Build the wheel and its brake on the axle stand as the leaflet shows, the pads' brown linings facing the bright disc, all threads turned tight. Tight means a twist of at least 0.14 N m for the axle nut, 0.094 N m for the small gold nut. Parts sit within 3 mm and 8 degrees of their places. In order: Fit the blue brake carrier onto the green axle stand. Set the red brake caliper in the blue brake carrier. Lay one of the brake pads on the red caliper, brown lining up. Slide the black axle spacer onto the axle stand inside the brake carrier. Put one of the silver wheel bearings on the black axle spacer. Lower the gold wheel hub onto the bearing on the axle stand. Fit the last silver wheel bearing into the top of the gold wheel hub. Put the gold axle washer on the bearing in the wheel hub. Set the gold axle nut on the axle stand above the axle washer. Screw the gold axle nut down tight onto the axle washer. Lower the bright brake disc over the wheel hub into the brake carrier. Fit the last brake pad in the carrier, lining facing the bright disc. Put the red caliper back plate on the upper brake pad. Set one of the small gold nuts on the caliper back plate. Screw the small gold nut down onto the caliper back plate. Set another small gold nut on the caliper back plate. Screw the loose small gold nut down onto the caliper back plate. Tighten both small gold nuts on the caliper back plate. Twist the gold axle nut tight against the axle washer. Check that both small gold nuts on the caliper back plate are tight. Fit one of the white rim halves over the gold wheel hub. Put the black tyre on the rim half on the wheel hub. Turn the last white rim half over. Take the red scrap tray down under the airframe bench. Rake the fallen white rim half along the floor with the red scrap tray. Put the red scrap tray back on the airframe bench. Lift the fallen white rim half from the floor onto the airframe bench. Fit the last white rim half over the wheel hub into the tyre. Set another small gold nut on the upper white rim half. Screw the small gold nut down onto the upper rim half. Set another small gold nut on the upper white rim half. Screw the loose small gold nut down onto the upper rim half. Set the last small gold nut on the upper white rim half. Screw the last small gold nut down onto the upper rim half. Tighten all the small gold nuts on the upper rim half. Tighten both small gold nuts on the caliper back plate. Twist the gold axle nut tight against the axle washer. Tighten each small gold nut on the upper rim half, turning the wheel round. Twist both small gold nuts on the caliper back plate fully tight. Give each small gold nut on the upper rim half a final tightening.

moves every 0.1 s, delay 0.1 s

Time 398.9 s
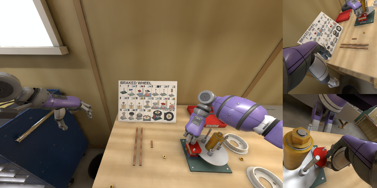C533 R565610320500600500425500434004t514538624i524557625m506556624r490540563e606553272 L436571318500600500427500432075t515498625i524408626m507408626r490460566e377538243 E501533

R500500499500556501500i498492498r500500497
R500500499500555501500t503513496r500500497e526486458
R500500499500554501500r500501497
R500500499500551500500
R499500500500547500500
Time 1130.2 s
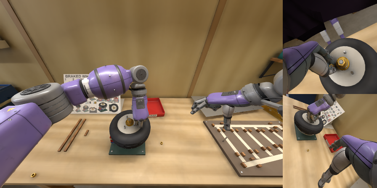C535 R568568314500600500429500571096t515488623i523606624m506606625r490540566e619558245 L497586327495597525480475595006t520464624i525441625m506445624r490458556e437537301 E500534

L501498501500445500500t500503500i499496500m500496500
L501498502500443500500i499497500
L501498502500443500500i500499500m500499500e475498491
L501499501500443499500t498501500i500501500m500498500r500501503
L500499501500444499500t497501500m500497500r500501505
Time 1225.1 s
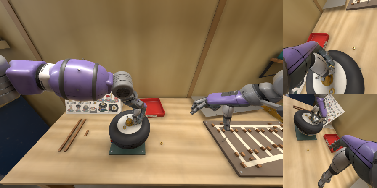C535 R568568314500600500429500571096t515488623i523606624m506606625r490540566e619558245 L497587327481596481433474431004t516462624i524445625m507442626r490460563e420516295 E500534

L500502499500557499500r500500497
L500502499500556500500t499488496r500499497
L499502499500557500500
L499502499499556500500r500499498e519514509
L499502499499556500500
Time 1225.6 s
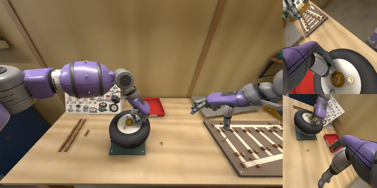C535 R568568314500600500429500571096t515488623i523606624m506606625r490540566e619558245 L497586327475597506405474519003t517462624i523445625m506443625r490459558e422525297 E500534

L499502500500557500500t496489496r500499498
L499502500500556500500e525504508
L499502500500556501500
L499502501500552501500
L500502501500534500500t494490497r500499500
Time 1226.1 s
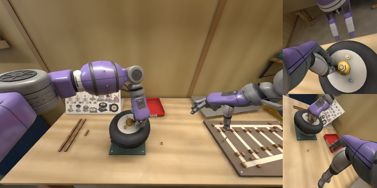C535 R568568314500600500429500571096t515488623i523606624m506606625r490540566e620558245 L496586327491596525466474590002t518461623i523445625m506443625r490458556e434528301 E500534

L501502501500514500500
hold
Lt493490496
Lt494492497i499505498m500506497
L502502502500498500500t498497499i500502499m500502499
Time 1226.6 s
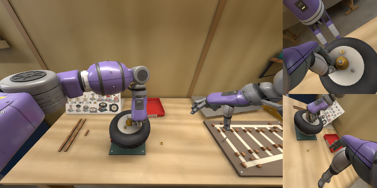C535 R568568314500600500429500571096t515488623i523606624m506606625r490540566e620558245 L496586327499596526494474596003t518462624i523445625m506443625r490457556e437528302 E500534

L503502502500496500500t500501500i500499500m500499500e502497500
L502501501500493500500t500501500i500499500m500499500
L502501501500488500500t500501500i499499500m500498500
L502500501500471500500t500502500i499498500m500497500
L502499501500454500500t499505500i500495500m500496500r500501501e482499496
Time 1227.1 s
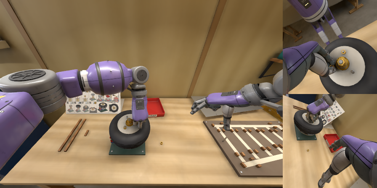C535 R568568314500600500429500571096t515488623i523606624m506606625r490540566e619558245 L496587327496596526485474595007t519464624i524443625m506441625r490457556e437528302 E500534

L502498501500444499500t497506500i500494500r500502505
L502498502500442499500t497503500i500494500r500503506e474494492
L501498502500443499500i500497500r500502506
L501499501500443499500t499500500i501500500r500501505e477487490
L500499501500442499500
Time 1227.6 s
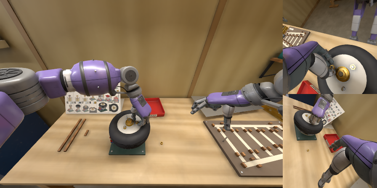C535 R568568314500600500429500571096t515488623i523606624m506606625r490540566e619558245 L497586327477596513415473545018t516469624i523436625m506438625r490460562e426525298 E500534

L500499502499443499500i500501500
L500501502499443499500e490482493
L500501502500443500500r500500501
L499501501500443500500
L499501501500443499500
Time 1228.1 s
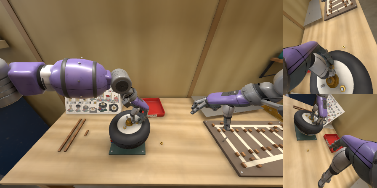C535 R568568314500600500429500571096t515488623i523606624m506606625r490540566e619558245 L496586327477597487417474451017t515469624i524437625m506437625r490460566e419517294 E500534

L499503501500442499500e513488503
L499503501500447500500
L499502500500465500500
L499502500500486500500
Li501498501m500499500
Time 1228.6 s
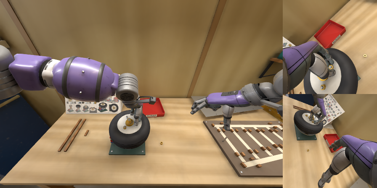C535 R568568314500600500429500571096t515488623i523606624m506606625r490540566e619558245 L497586327497597475486475404016t515469624i523439625m506438625r490460566e424512296 E500534

Li501497501
Lt500498500i500499501m500502500
L500502499499502500500t500496500i500503501m500504500
L500502499499503500500m500505500
L500502499499504500500t500496500i500504500m500505500
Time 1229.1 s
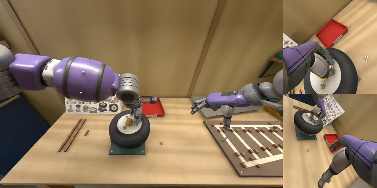C535 R568568314500600500429500571096t515488623i523606624m506606625r490540566e619558245 L497586327497597475488475404011t515467624i524441625m506440625r490460566e425512296 E500534

L500502499499506500500t499496500i500505500m500499500
L500502498499509500500t499500500i500501500m500501500
L501502498499515500500t500496498i500502499m500503498r500500499
L501502498499531500500t501494498i499502499m500505498r500500498e492502497
L501502498499548500500t501492498i499504499m500506498r500500497
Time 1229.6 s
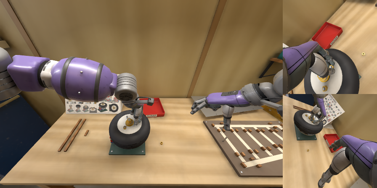C535 R568568314500600500429500571096t515488623i523606624m506606625r490540566e619558245 L497587327492597476470475408007t515464624i524444625m506442625r490460566e423513295 E500534

L501501498499556500500r500500497
L502501498499558500500t500495499i499503499m500504499r500500497
L501502498500558500500r500499498
L501502498500557499500t498495498r500499498e504518505
L500502497499558500500
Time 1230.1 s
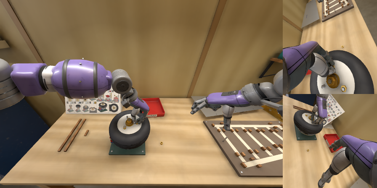C535 R568568314500600500429500571096t515488623i523606624m506606625r490540566e619558245 L497586327475597494407474473005t518463624i523443626m506444625r490460561e420518295 E500534

L500502497499559500500
L499502498499560500500i499505498m500500499e520515509
L498502498499559499500
L499502499499541499500t498493498i499507498m500501500r500499499
L500502500499519500500
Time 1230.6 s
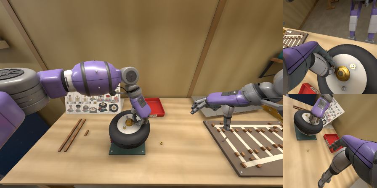C535 R568568314500600500429500571096t515488623i523606624m506606625r490540566e619558245 L497586327481597518428474564004t516463623i523443625m506445624r490459560e427526299 E500534

Lt498495499i499506498m500499501
hold
Lt499496499i499505498
Lt500498499i500502499m501500500
Lt501500500i500499500m500501500
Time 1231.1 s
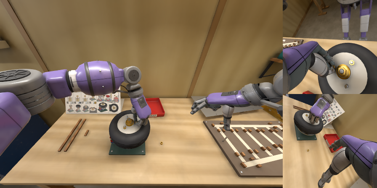C535 R568568314500600500429500571096t515488623i523606624m506606625r490540566e619558245 L497586327482596519434473570004t515463624i524443625m506445624r490458559e430527300 E500534

Lt501501500i500499500m500499500
Lt500502500i500498500m500498500
Lt500503500i500497500m500497500
Lt500505500i500494500m500494500
Lt500506500i500492500m500492500r500501503
L500501500500500499500t499503500i500492501m500493501r500501505
Li500492501m500497501r500501505
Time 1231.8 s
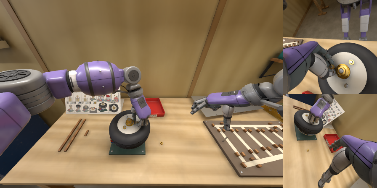C535 R568568314500600500429500571096t515488623i523606624m506606625r490540566e619558245 L497587327482596519434473570017t516470624i523439624m506437624r490459561e430527300 E500534

Li500493502
Lr500500502
Li501494502
Li501493502
Li502493502
Lt500503500i502490501m500497500
L501494500t500504500i502488501
L501484499e499489499
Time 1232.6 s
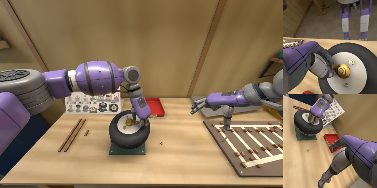C535 R568568314500600500429500571096t515488623i523606624m506606625r490540566e619558245 L496586327482596519434474570022t515471624i524435625m506435625r490459566e430527300 E500534

L502476496500496499500i500495501
L503476490500491499500i499504500
L505486485501486498500i499506499
L506499481501483497500i499505499
L506507480501482497500
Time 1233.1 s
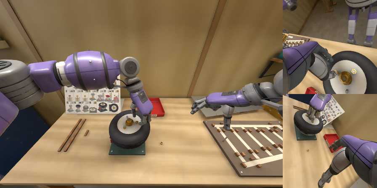C535 R568568314500600500429500571096t515488623i523606624m506606625r490540566e619558245 L498577322481597518423474559027t515474624i524431625m506433625r490459566e426521298 E500534

L506509479501481497500i500501500e487497494
L507510479501481497500e488495494
L507509479500481497500
L507509479500481497500
L506509479501480497500
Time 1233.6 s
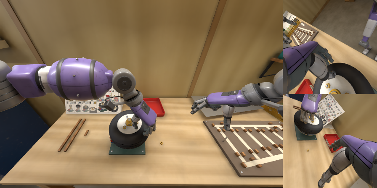C535 R568568314500600500429500571096t515488623i523606624m506606625r490540566e619558245 L501582311481597513407478529026t515474624i524432625m506433625r490459566e419520295 E500534

L506510481501481497500
L507510482501481497500
L508509484501481498500
L508509485501480498500
L508510487500480497500e506501503
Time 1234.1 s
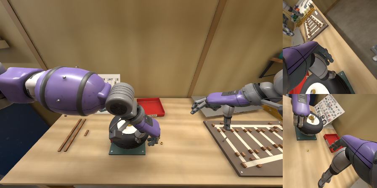C535 R568568314500600500429500571096t515488623i523606624m506606625r490540566e619558245 L505587301481598508402482496026t515474624i524432625m506433625r490459566e418519294 E500534

L508510490500480497500
L508510493501480497500
L508510495501481497500
L509510497501480497500
L509509499501480498500
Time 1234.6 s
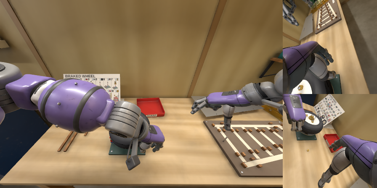C535 R568567314500600500429500571096t515488623i523606624m506606625r490540566e619558245 L509592297484599504409487461026t515474624i524432625m506433625r490459566e421522296 E500534

L510509501501481498500
L510510504501481497500
L510510507501480497500
L510509509501481498500e519512505
L511509511502481498500e520510505
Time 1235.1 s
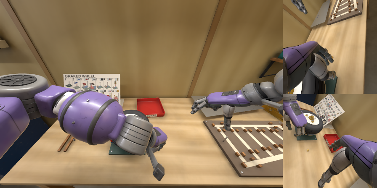C535 R568567314500600500429500571096t515488623i523606624m506606625r490540566e620558245 L515597298488599500427491432026t515474624i524432625m506433625r490459566e429530300 E500534

L511510513502481498500e520512505
L511511515501481497500e519514504
L511509517501481497500
L512509518502481498500
L512510518501481498500
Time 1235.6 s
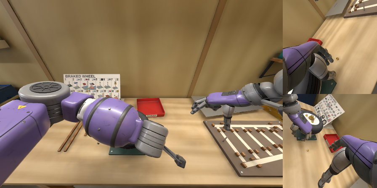C535 R568568314500600500429500571096t515488623i523606624m506606625r490540566e619558245 L521602306493600499455496411026t515474624i524432625m506433625r490459566e439536302 E500534

L512509519501481498500
L512509519502480497500
L511510518502481497500e522511499
L511510518502481497500e522509499
L511509518501482498500
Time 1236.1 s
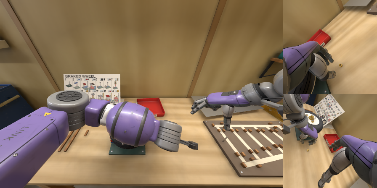C535 R568568314500600500429500571096t515488623i523606624m506606625r490540566e619558245 L527607316498600499488499401026t515474624i524432625m506433625r490459566e450544302 E500534

L511509517501483498500
L507506512501488499500
L503502505501495499500
hold
hold
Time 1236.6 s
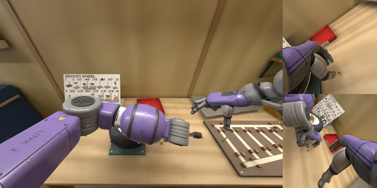C535 R568568314500600500429500571096t515488623i523606624m506606625r490540566e619558245 L531610322500600500509500400026t515474624i524432625m506433625r490459566e459548301 E500534

L499513500500507500500
L498527500500514501500
L497535500500514500500
L498532500500509500500e495512497
L499526500500505500500e499509497
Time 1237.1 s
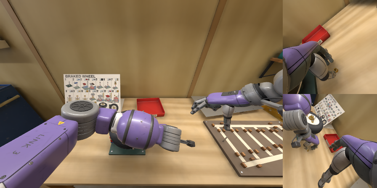C535 R568568314500600500429500571096t515488623i523606624m506606625r490540566e620558245 L530621322500600500493500400026t515474624i524432625m506433625r490459566e456551300 E500534

L500518499e501507497
L500510500
hold
Lt501498500i500501500m500501500
Lt501494499i500503499m500503499r500500498
Lt501489498i499505499m500505498r500500497
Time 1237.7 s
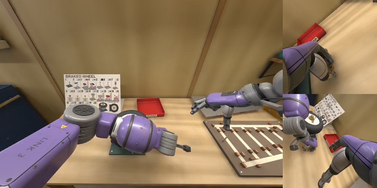C535 R568568314500600500429500571096t515488623i523606624m506606625r490540566e619558245 L530627322500600500490500400026t514474624i524433625m506433625r490459566e456555299 E500534

Lt502487497i499506499m500506498r500500497
Lt502489497r500500497
Lt501493498i500504499m500504499r500500497
Lr500500497
Lm500502500r500500497
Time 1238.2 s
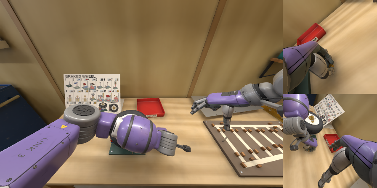C535 R568568314500600500429500571096t515488623i523606624m506606625r490540566e619558245 L530627322500600501490501400008t516462621i523438624m506440623r490459561e456555299 E500534

Lt500496499i499504499m500502500r500499497
Li499505499r500499497
Lt500495499
Lm500502500r500499499
hold
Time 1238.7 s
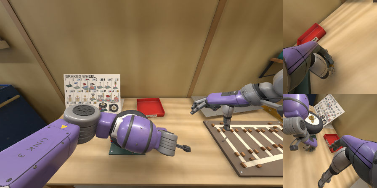C535 R568568314500600500429500571096t515488623i523606624m506606625r490540566e619558245 L530627322500600501490501400007t516462622i523439624m506441623r490458557e456555299 E500534

L500500499r500499499
L500495499t501496499i500505499
L500489499i500504500
L500482500t500497500
L500481500
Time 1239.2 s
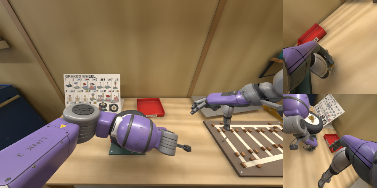C535 R568568314500600500429500571096t515488623i523606624m506606625r490540566e619558245 L530625322500600500490500400007t516462622i524440625m506442624r490457556e455554300 E500534

L500487500t500496499
Lt501495499i499504499m500502500
hold
hold
L495486501m500502499
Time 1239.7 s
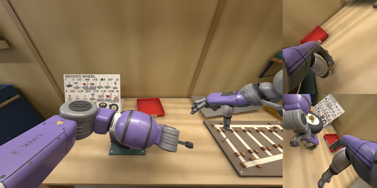C535 R568568314500600500429500571096t515488623i523606624m506606625r490540566e619558245 L530620322500600500490500400007t516463623i523440625m506442624r490457556e454551300 E500534

L490470503500501500500t501494498e487479505
L486457504500502500500e481470506
L484452504500503500500e478469505
L483450504e477470503
L482450505499502500500e477469500
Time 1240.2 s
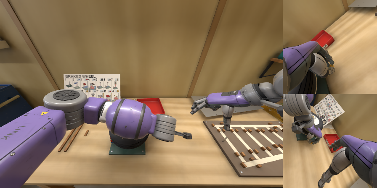C535 R568568314500600500429500571096t515488623i523606624m506606625r490540566e619558245 L525604323500600501488501401006t516462623i523440625m506443624r490457556e447541302 E500534

L479450506499503501500
L475453507500504500500
L468464508500505500500
L460471511500506500500
L453484513499506501500e450489481
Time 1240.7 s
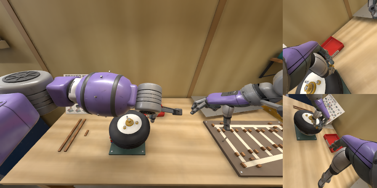C535 R568568314500600500429500571096t515488623i523606624m506606625r490540566e619558245 L513580327500600501482501402006t516462623i523440625m506443624r490457556e432527300 E500534

L449494514499507500500e448496476
L449501514500507500500e453502474
L452504513500507500500e458505473
L465512509e472507480
L481518505500502500500
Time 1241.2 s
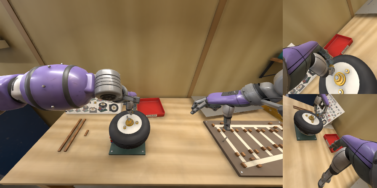C535 R568568314500600500429500571096t515488623i523606624m506606625r490540566e620558245 L487576333500600500470500405006t516462623i523440625m506443624r490457556e407526288 E500534

L493515502
hold
L500500500
hold
hold
Le500514500
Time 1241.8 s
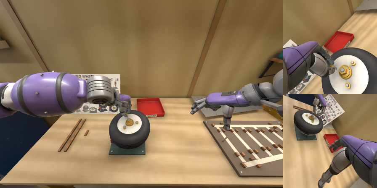C535 R568568314500600500429500571096t515488623i523606624m506606625r490540566e619558245 L482582335500600500468500405006t516462623i523440625m506443624r490457556e403529285 E500534

Le501528500
L500501500e502535499
Le504534498
Le506535498
Le508535497
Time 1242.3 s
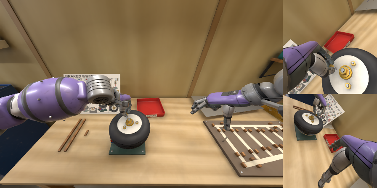C535 R568568314500600500429500571096t515488623i523606624m506606625r490540566e619558245 L482581335500600500468500405006t516462623i523440625m506443624r490457556e404541285 E500534

Le510536497
Le513536496
Le516536496
Le519535495
Le522535495
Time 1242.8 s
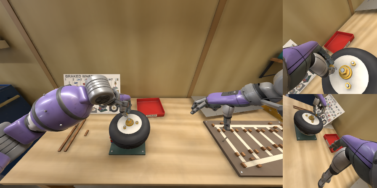C535 R568568314500600500429500571096t515488623i523606624m506606625r490540566e619558245 L482581335500600500468500405006t516462623i523440625m506443624r490457556e410560283 E500534

Le521531495
hold
hold
hold
L500504500500504501500t499495498m500502500
